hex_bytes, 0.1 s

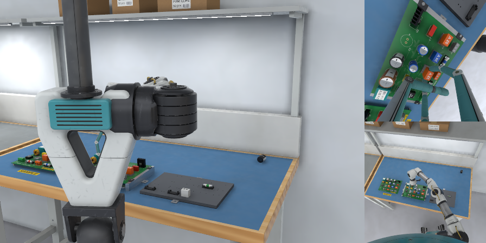R -318 527 1426, -11 96 -24, -43 -26 -87, 51, tips 0 53 154, 18 9 201, -20 10 201. Base. Camera 599, -1 25 97, 100 2 0

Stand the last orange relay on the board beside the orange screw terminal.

7FE80080F800800800CB4800800800800800800800800800800800800
